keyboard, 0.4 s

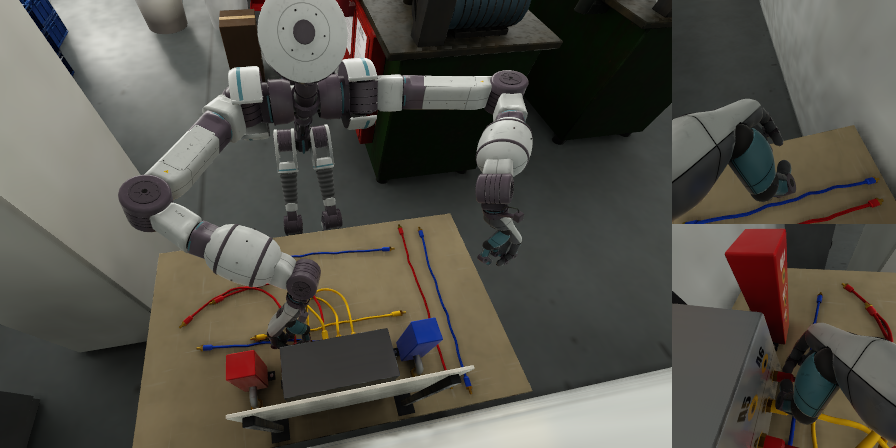R -90 1002 225, 37 82 -44, -93 37 -9, 2, tips 23 42 132, 27 71 135, 9 56 78. L 498 868 442, -26 80 -55, -89 -41 -18, 16, tips 24 -32 134, 25 -84 135, 9 -55 93. Base. Camera 1069, 2 83 56, 100 -3 0

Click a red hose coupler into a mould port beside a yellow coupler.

R> z8 thumb -3 -21 8 index -4 21 8 middle 0 0 1
